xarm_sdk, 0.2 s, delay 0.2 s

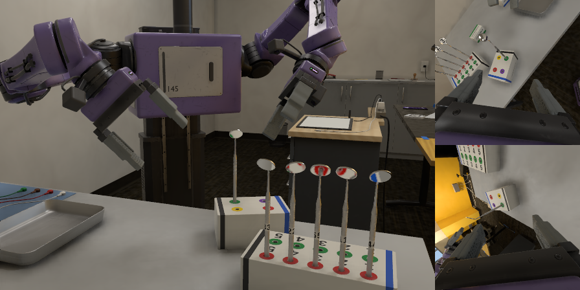R 635 -229 969, 21 65 -73, -31 -66 -68, 94. L 621 11 982, 29 -66 -69, -86 13 -49, 94. Camera 1261 -375 1104, -91 37 -22, 37 93 0
right.set_servo_cartesian([634.8, -228.8, 968.6, -137.0, 3.7, -21.8])
right.set_gripper_position(850)
left.set_servo_cartesian([620.7, 11.4, 981.6, -144.3, -32.0, -119.6])
left.set_gripper_position(850)

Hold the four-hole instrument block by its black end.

right.set_servo_cartesian([656.3, -207.6, 915.9, -132.5, -35.9, 10.0])
left.set_servo_cartesian([634.1, -21.1, 950.4, -147.4, -55.1, -104.4])
